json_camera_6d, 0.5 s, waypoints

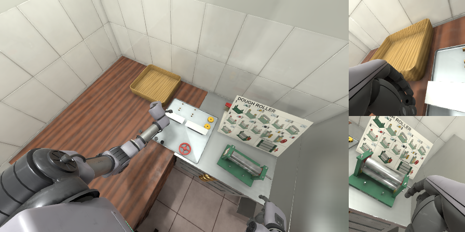R 369 411 600, 0 45 89, 69 -65 33, 62, tips 15 -6 124, 25 99 125, 5 44 74, -11 40 66, -27 37 59. L -104 -31 973, 0 45 89, 21 87 -44, 16, tips 15 -30 124, 22 -61 125, 5 -63 125, -12 -42 56, -28 -39 52. Base. Head 43 63. Camera 939, 0 -45 -89
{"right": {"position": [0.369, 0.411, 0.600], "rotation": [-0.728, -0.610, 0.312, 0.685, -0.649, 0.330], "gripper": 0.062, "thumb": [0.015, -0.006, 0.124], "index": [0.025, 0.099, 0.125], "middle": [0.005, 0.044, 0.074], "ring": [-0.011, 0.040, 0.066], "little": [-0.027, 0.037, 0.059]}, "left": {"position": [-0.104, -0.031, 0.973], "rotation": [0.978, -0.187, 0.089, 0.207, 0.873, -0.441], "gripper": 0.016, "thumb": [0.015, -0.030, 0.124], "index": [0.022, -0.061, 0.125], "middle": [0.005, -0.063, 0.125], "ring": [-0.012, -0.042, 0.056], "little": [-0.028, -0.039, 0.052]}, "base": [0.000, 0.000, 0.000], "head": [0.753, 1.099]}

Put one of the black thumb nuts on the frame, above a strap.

{"right": {"position": [0.369, 0.411, 0.600], "rotation": [-0.728, -0.610, 0.312, 0.685, -0.649, 0.330], "gripper": 0.063, "thumb": [0.015, -0.006, 0.124], "index": [0.025, 0.098, 0.125], "middle": [0.005, 0.044, 0.074], "ring": [-0.011, 0.040, 0.066], "little": [-0.027, 0.038, 0.059]}, "left": {"position": [-0.066, -0.035, 0.885], "rotation": [0.792, -0.545, 0.276, 0.611, 0.705, -0.361], "gripper": 0.001, "thumb": [0.017, -0.057, 0.114], "index": [0.021, -0.047, 0.120], "middle": [0.005, -0.050, 0.119], "ring": [-0.012, -0.043, 0.056], "little": [-0.028, -0.041, 0.050]}, "base": [0.000, 0.000, 0.000], "head": [0.753, 1.099]}
